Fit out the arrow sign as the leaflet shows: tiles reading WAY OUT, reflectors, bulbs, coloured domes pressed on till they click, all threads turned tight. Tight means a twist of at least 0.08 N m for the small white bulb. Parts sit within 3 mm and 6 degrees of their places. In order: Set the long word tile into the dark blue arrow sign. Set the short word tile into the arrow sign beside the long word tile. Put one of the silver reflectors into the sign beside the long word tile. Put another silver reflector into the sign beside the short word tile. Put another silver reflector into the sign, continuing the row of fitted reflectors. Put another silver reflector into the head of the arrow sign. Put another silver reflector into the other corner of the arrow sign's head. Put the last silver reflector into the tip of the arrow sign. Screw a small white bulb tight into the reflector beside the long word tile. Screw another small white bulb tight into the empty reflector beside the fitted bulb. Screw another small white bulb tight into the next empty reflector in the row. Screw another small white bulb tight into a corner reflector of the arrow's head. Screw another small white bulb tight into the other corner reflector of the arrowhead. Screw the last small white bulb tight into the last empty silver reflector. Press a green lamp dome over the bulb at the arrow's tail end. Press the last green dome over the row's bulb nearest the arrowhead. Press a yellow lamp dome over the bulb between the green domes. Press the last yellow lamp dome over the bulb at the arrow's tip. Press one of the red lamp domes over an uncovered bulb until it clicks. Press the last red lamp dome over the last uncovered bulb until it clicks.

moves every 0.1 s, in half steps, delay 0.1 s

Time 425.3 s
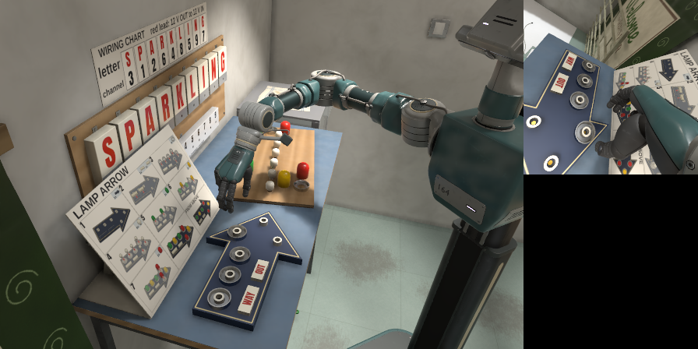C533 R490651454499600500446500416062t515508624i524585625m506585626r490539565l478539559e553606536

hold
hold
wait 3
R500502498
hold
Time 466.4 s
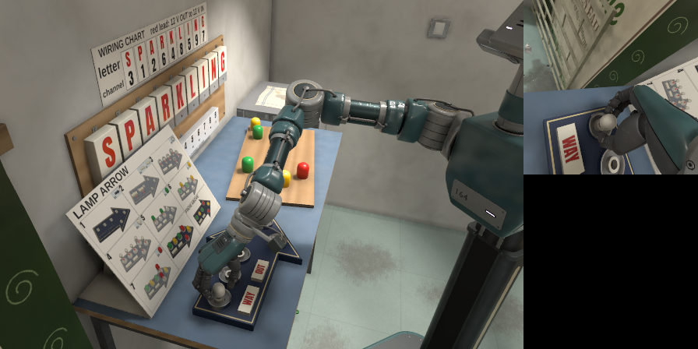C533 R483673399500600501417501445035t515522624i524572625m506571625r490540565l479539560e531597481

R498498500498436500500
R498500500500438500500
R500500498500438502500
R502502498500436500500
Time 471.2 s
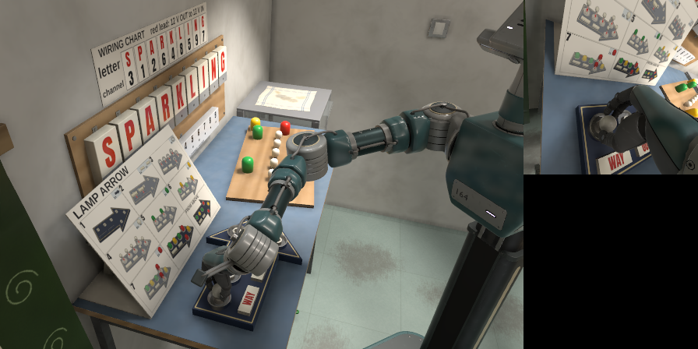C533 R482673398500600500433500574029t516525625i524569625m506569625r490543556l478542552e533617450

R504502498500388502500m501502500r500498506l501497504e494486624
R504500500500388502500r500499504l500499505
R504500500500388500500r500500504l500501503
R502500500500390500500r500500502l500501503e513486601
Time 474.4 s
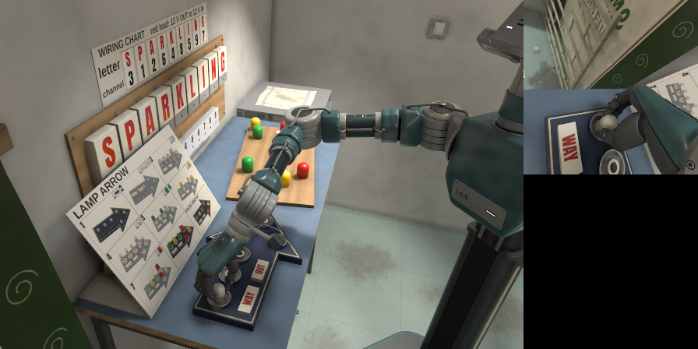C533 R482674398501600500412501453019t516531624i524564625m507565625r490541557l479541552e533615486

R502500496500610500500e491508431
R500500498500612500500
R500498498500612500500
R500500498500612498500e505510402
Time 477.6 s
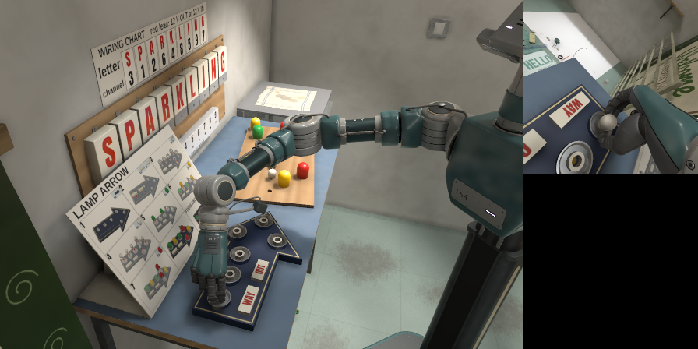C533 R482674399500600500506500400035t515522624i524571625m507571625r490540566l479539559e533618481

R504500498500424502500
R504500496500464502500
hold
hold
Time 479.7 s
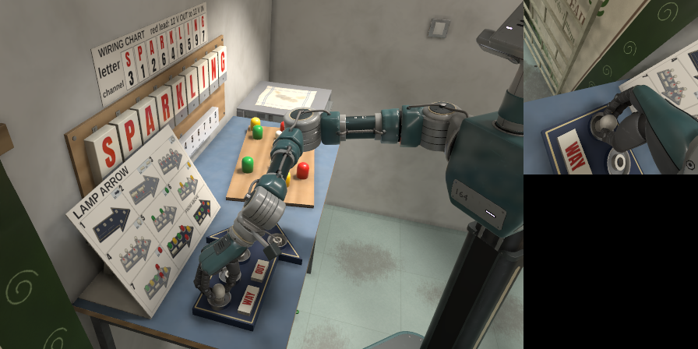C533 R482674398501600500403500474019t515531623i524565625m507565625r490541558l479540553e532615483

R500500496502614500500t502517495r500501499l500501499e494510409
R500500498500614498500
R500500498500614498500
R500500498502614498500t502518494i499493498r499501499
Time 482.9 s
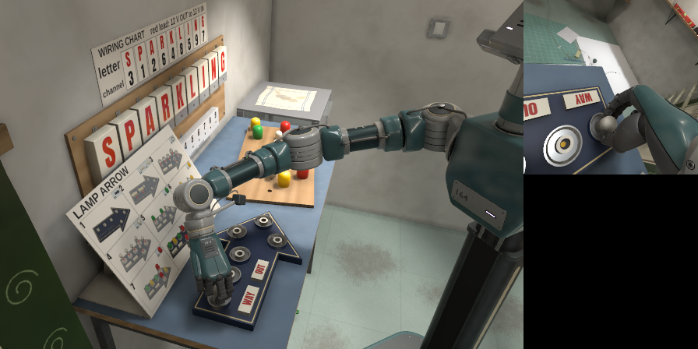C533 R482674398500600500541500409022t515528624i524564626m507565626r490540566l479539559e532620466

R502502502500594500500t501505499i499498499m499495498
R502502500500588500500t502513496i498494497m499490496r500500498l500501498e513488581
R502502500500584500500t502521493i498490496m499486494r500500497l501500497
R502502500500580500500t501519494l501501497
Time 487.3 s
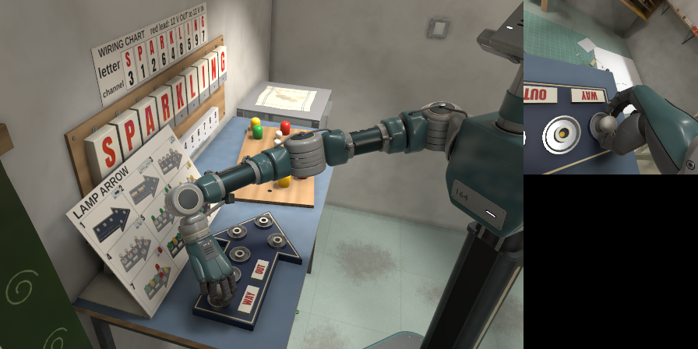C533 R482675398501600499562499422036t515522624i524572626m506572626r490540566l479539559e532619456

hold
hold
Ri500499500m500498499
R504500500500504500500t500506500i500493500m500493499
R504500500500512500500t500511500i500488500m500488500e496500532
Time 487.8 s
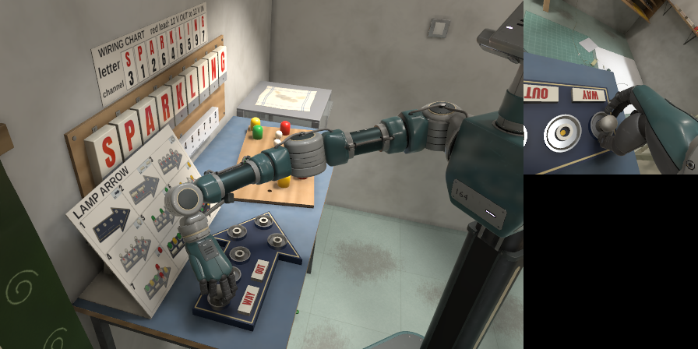C533 R482675399500600500562500422035t515522624i524572626m506572626r490540566l479539559e532619455

R502500500500540500500t500511500i500488500m500489500
R502500500500570500500t500504500i499493500m500501500
R502500500500586500500t500510497i498495498m500495497l500501499
R502502500500590500500t502521492i498490495m499488494r500500498l500501498e511500605
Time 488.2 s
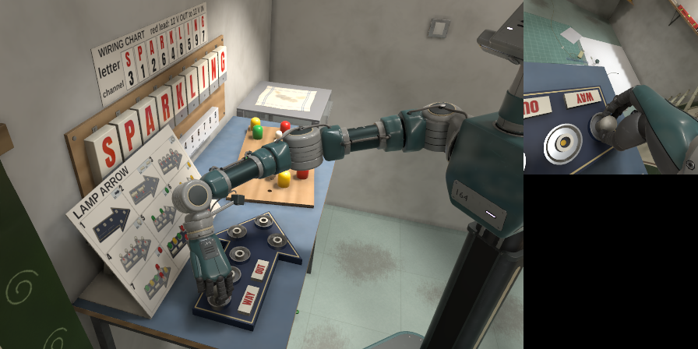C533 R482674398500600501539500408021t515528625i525562627m506565627r490540566l479539559e532620468

R502500498498590502500t504531487i497483493m499481492r500500497l501500497
R502500500498584502500t504530488m499483493r500500497l501500497
R502498498498580500500m500482493r500500497
R502500498498576500500i497483494r500500497l500500498
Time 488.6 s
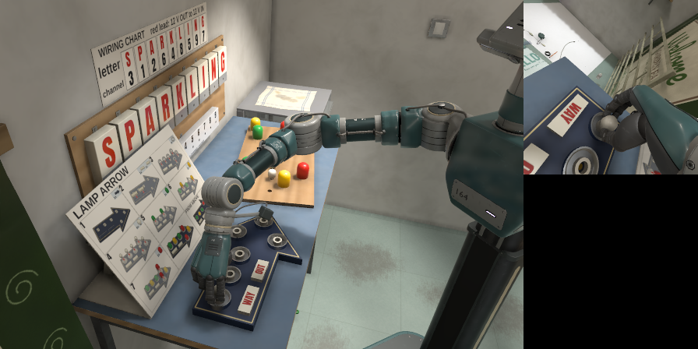C533 R482675398500600501477501403018t515531624i524562625m506565625r490540563l479539556e533618485

R502500498500576500500r500500497l500500498
R504500498500576500500
R502500498500580500500m498482492r500501497l500501498
R502500498500590500500
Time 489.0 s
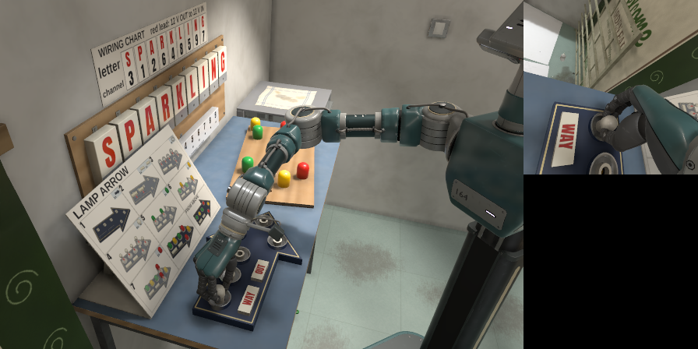C533 R482675398501600500429501429018t515530624i525562626m507565626r491539560l479539554e534616488

R502500498500602500500
R502500498500608500500t504527489i497485494m500484492r499501499l500501499
R502500498500612500500t505524491i497488495m500485493
R502500500500614498500t507527489i496487495m500483492r500501499l500501499e496510410
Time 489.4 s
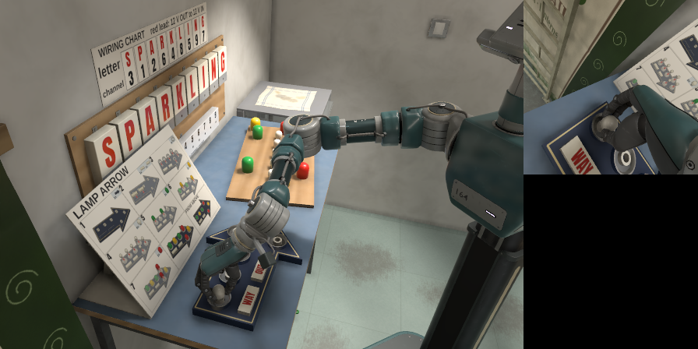C533 R482675398500600499400500492017t513531624i525561625m506565626r490541557l479541552e532619477

R502500500502614498500t510530488i496486495m499480492r500501499
R502498502502614498500t515529488m498479491
R506498504502610498500t520529488i497489496m497478490r500502499
R508500507502574498500t521529488i497492496m497476489
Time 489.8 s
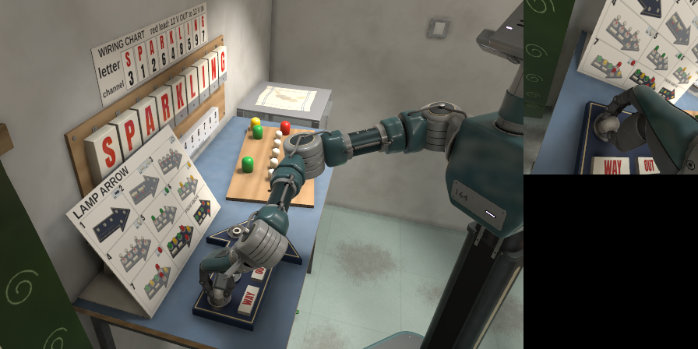C533 R481675397499600499425500566014t504533622i524556624m508567626r490542556l478542551e533621455

R509500509502532498500
Rt505524490i499495498m499473487
R512500499t495517492i498490496m500484493
Ri498488496
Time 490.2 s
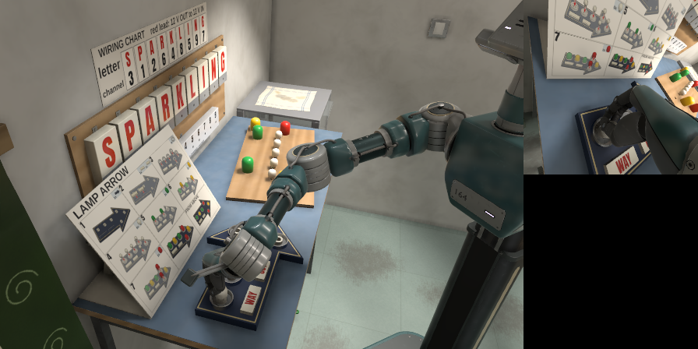C533 R480674399499600500451499587000t526546619i523555623m504557623r490543556l478542551e534622446

Rt493512494m501491496
R511502491498502498500t492508497i499488496m500492497
R511502491498532498500t492505499i499490497m500493498e506494474
R509502491498566498500t491501500i499492497m500494498
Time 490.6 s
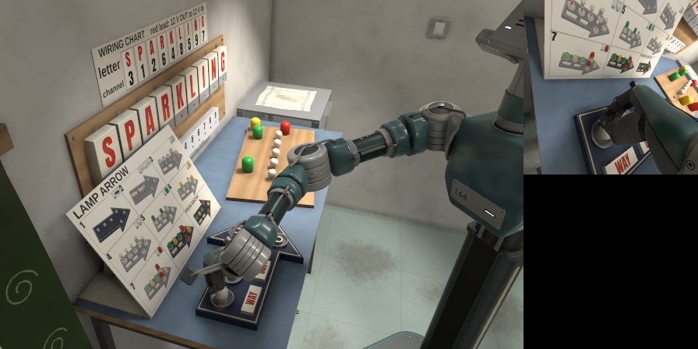C533 R481674399499600501453499588000t526548619i523556625m506556623r490543556l478542551e535622446

R509504491498568498500t490498501i499494498m499496499
R511504489498538500500t491496502i499496499m499496499
Rt492495502m500496499
Rt492494502i499498500m500497499r499499501l500500501
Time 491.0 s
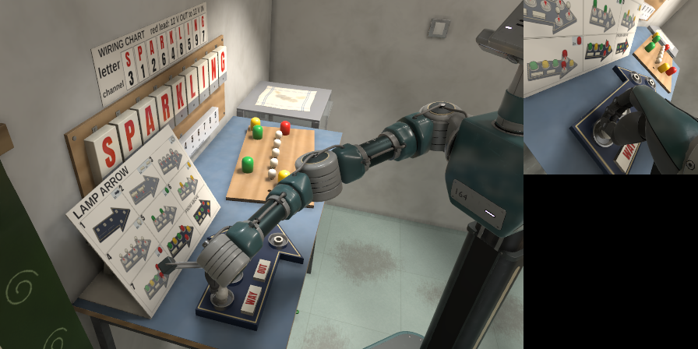C533 R481674399499600501491499600000t524545621i524556625m506558625r490543556l478542551e538620433

R509506489498496498500t492493502r500499502l501499502
Rt491492502r500499503l501499503
Ri500499499m500497499r500499504l501499503
R509504489498492498500t492493502i501501500m500498499r500500502
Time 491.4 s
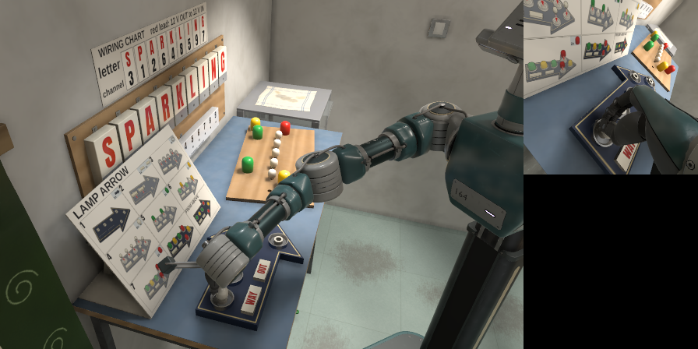C533 R481674399499600501492499600000t523542622i523555625m507559626r490542558l479541553e539620432

R509504489498482498500t492489503i501507501m500503500r500499503l500500502
R509506489498478498500t492483503i501513501m500509500r500498504l500500503
R509506493498484498500t492482502i500514500m499510500
Rt492485500m499509499r500499503
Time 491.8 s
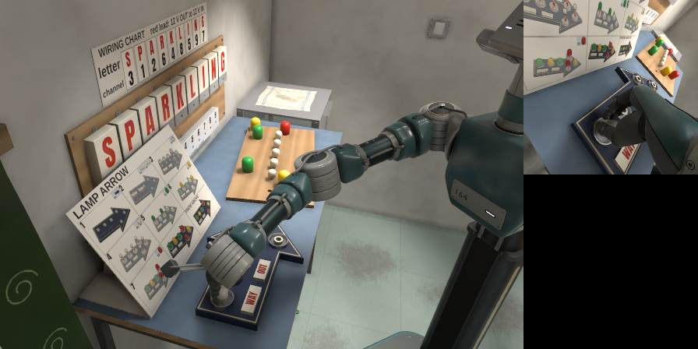C533 R481674398500600501483499599015t522534624i524562626m507565626r490540562l479540556e538620435

Rt497493499m499505499r500500502l500500501
R500492498t499499500i500502500m500501500
R500472498l500499501e491482515
R502454504500494502500t500499500i500503500m500501500e480458535
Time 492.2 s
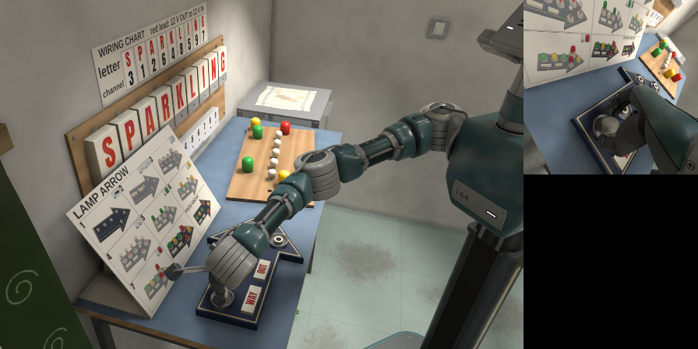C533 R482674398500600500480500598037t515520624i524571626m506573625r490540565l478540558e537621436

R507444522500484502500m500502500e469446572
R515450551500474500500l500500501e465448610
R521470578500466500500e469446638
R526488596500462500500e480442651
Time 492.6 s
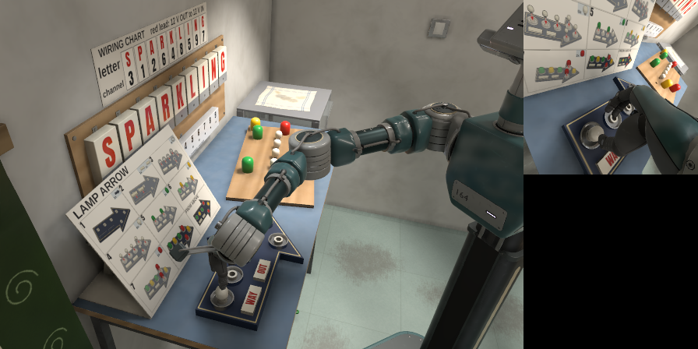C533 R483664403499600500470500595040t514520624i524574626m506574625r490540566l478539559e532611448

R531498602500460498500
R531500600500460498500
R529502600502460498500
R527500600502460500500
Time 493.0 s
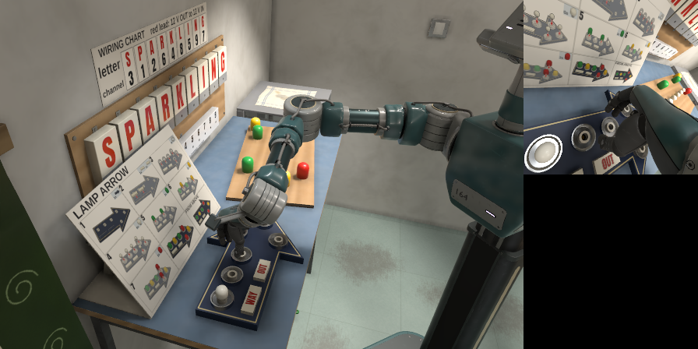C533 R488662424499600500444500583040t514519624i524574626m506574625r490540566l478539560e531603477

R527500600502460500500e549476640
R527500600500460500500e561476638
R529500600500460498500e575498637
R529502600502460498500e589514636
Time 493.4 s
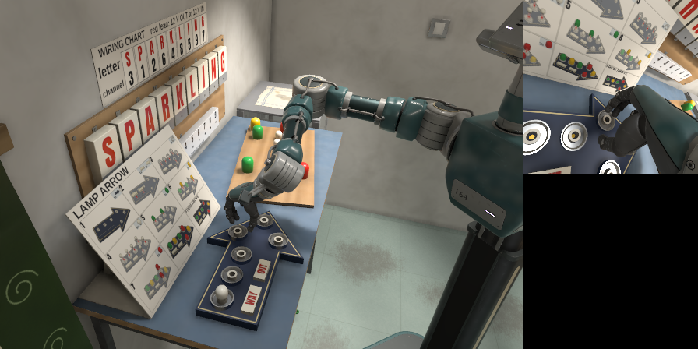C533 R494662445499600500423500563040t514519624i524574626m506574625r490540566l478539560e539599504

R527500600502460500500
R527500600500462500500
R527502600500462500500
R527502600500460500500
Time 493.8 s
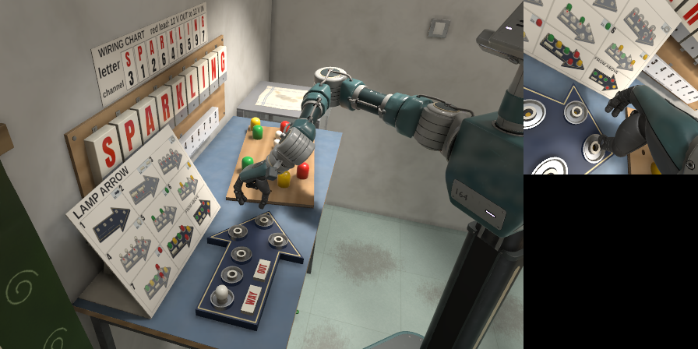C533 R500662467500600500408500538040t514519624i524574626m506574625r490540566l478539560e558602530

R527502600500460500500
R527500600500460500500
R527500600502460502500
R525500602502462502500
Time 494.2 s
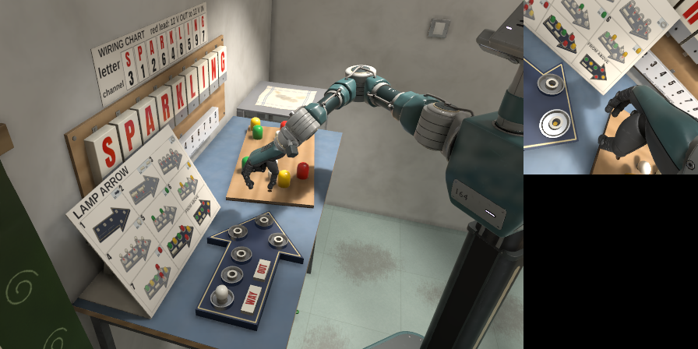C533 R506662488500600500400500510040t514519624i524574626m506574625r490540566l478539560e585605546

R525502600500462500500e609504521
R525502600500460500500e593504512
R525504600500460500500e572508505
R524510592502460500500e550508501
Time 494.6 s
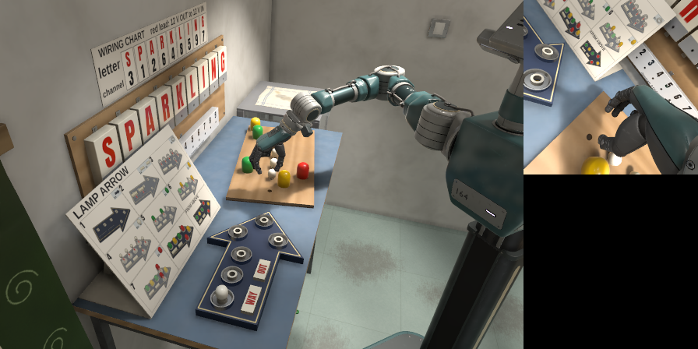C533 R512662510500600500402500481040t514519624i524574626m506574625r490540566l478539560e608606551

R519518575502460500500e530512500
R513518551502466500500e508518499
R507512522500480500500e502510500
Re494504500
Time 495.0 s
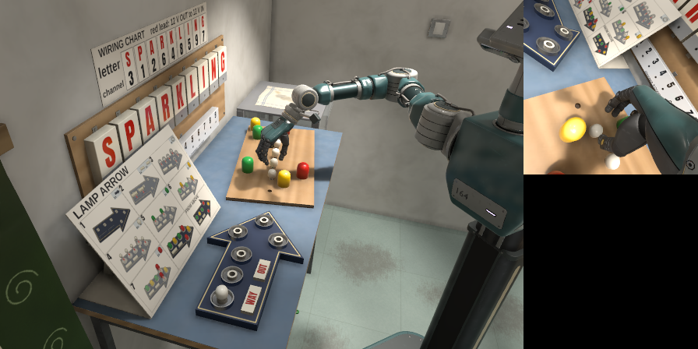C533 R516665527500600500410500456040t514519624i524574626m506574625r490540566l478539560e617608551

hold
hold
hold
hold
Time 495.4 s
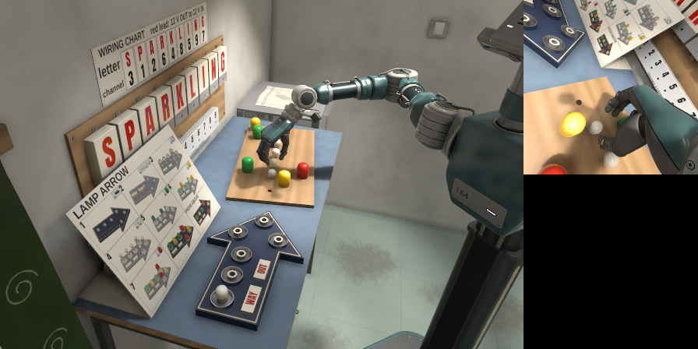C533 R517665527500600499412499453040t514519624i524574626m506574625r490540566l478539560e617608551

R498500496
R496500496
hold
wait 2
R500530496
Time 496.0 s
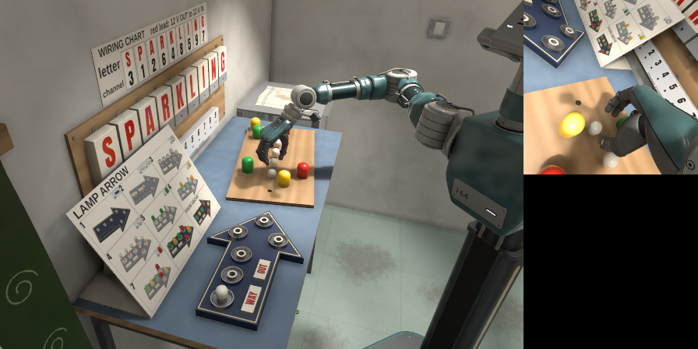C533 R516665527500600500412500453040t514519624i524574626m506574625r490540566l478539560e616608551

R500558494
R500562496
R500548496t501503500i500497500m500497500
R500532496502500500500t501508500i500491500m500492500
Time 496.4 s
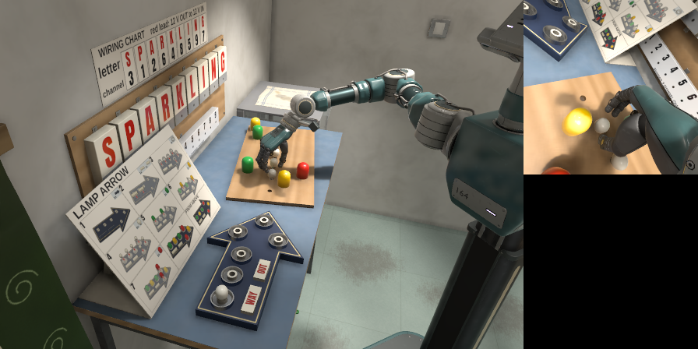C533 R516674527500600499412500453040t514519624i524574626m506574625r490540566l478539560e615608551

R500520496t500512500i500487500m500488500e490512499
R500510496t500511500i500487500m500488500
Rt500509500i500494500m500495500
Rt501503499i499498499m500498499
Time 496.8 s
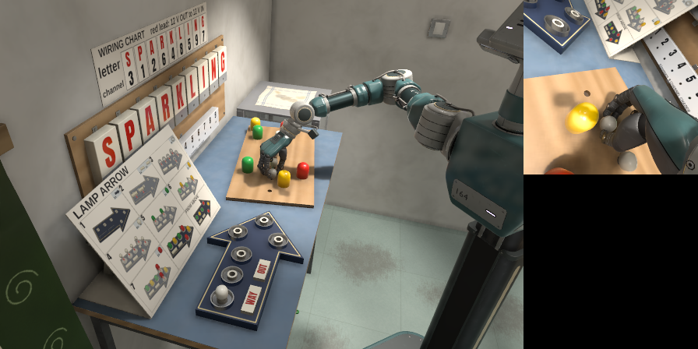C533 R516679527500600500412500453021t515528625i524563626m506564626r490540566l478539560e614609551

Rt502512496i498495497m500495497r500501498l501500498
Rt502520493i498490496m500491495r500500497
Rt502520493m500490495r500500497l501500497
Rt502521493i498488496m499489495r500500497
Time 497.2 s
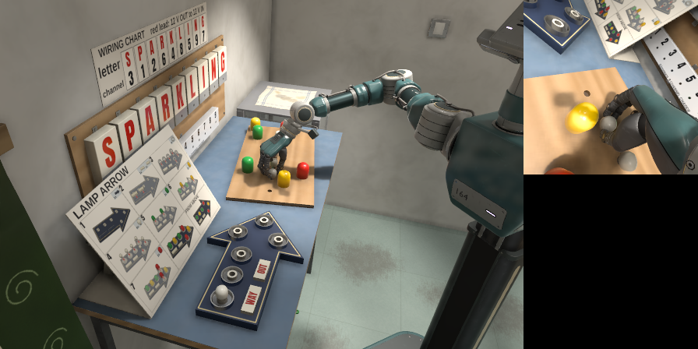C533 R516679527500600500412500453020t515529624i524563625m506564625r490540564l479540558e614609551

Rr500500497l501500498
R500496496m499489496r500500497l500500498
R500490496r500500497l500500498
R500482496
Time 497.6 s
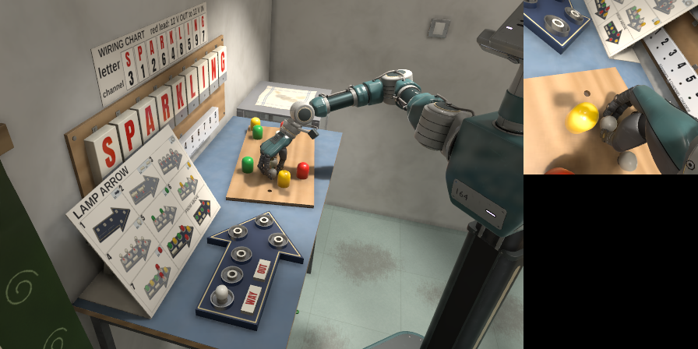C533 R516679527500600500412500453019t515529624i524563625m506564625r490540560l479540555e614609551

R499474492r500501498l500501498
R495458482500492500500
R492450463500484500500
R484458433500476500500r499501499l500501498
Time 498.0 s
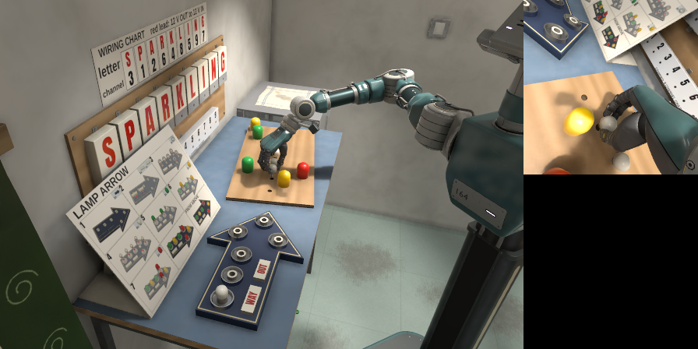C533 R516673526500600500413500451019t515529624i524563625m506564625r491541558l479540553e615608551

R476476404500474498500
R471490388500472498500
R472498386500472500500t501521493r500501499
R474500386500472500500
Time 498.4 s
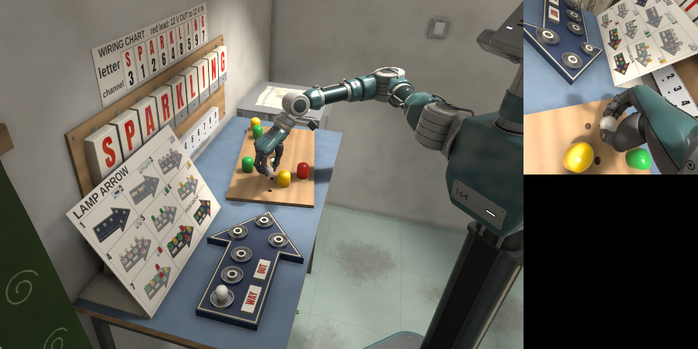C533 R512666509500600500423500436019t515529624i524563625m506564625r490541557l478541551e604607550

R474500386500470500500
R474500386500470500500
R471500388500472500500
R474500386500472500500
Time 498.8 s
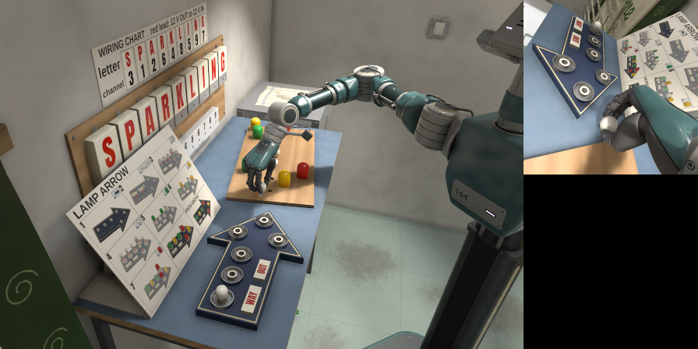C533 R506666486500600500438500421019t515529624i524563625m506564625r490542556l478541551e587605546

R474500386500472500500
R474502386500472502500e413490450
R473502388500472502500
R475500388500472500500
